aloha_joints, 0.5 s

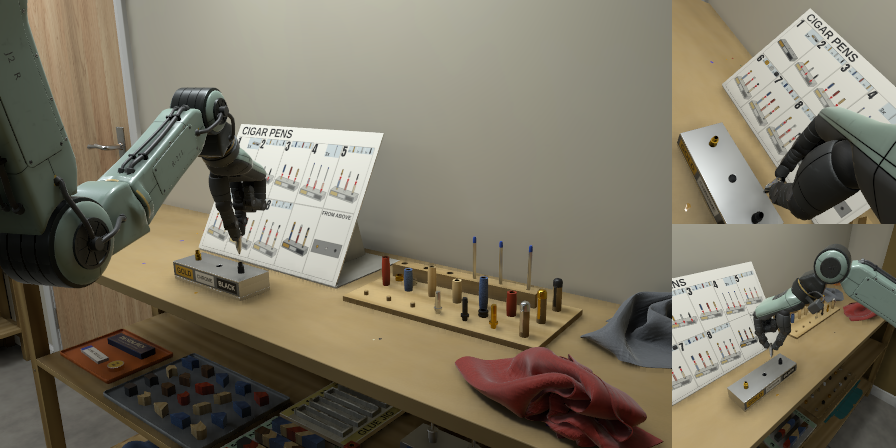R joints -45 8 108 1 -76 -3, 453 401 113, 4 3 -100, 68 74 4, 0, tips 19 43 148, 22 69 150, 8 54 76, -14 51 68. Torso joints 766. Camera 134 -702 414, 41 88 -26, 90 -43 -4
[-0.778, 0.132, 1.890, 0.025, -1.332, -0.051, 0.00, 0.019, 0.043, 0.148, 0.022, 0.069, 0.150, 0.008, 0.054, 0.076, -0.014, 0.051, 0.068, 0.766]

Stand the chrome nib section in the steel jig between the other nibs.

[-0.888, 0.129, 1.860, -0.051, -1.297, 0.067, 0.00, 0.021, 0.052, 0.145, 0.023, 0.060, 0.147, 0.008, 0.053, 0.076, -0.014, 0.050, 0.068, 0.766]
